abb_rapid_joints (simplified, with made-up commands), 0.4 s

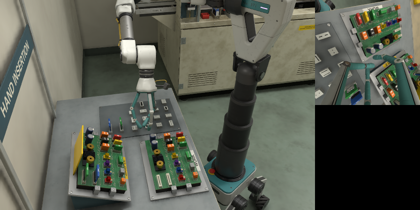R joints 90 59 -116 112 -106 40 -128, 491 -146 85, 31 32 -90, 94 5 34, 35, tips 0 19 187, 23 13 199, -23 13 200. Torso joints 484. Base. Camera 1062 547 892, -53 -58 -61, -74 68 -1
MoveAbsJ [90.1,58.8,-116.0,111.7,-106.4,40.1,-127.5], v10, fine, tool0;
g_MoveTo 35.0;
Set_thumb [0.0,19.1,186.8];
Set_index [22.7,13.4,199.3];
Set_middle [-22.6,13.4,200.0];
Set_torso [484.3];
Set_base [0.0,0.0,0.0];

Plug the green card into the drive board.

MoveAbsJ [88.7,59.3,-113.2,109.1,-102.1,44.6,-103.2], v50, fine, tool0;
Set_thumb [0.0,18.4,187.5];
Set_index [22.9,13.4,199.2];
Set_middle [-22.6,14.1,200.1];
Set_base [-0.2,0.1,0.0];
